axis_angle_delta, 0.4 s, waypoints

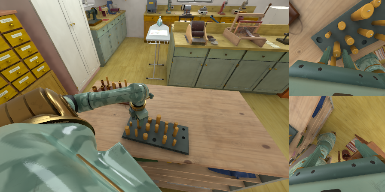R 329 -336 368, 0 1 -100, 0 -100 -1, 110. L 319 328 85, -1 1 -100, -25 -97 0, 37. Base. Camera 95 58 612, 50 51 -70, 71 -70 0

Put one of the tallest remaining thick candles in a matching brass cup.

right position: 0.0 0.0 0.0
left position: 0.0 0.0 0.6; gripper: 0.0
base: 0.0 0.0 0.0
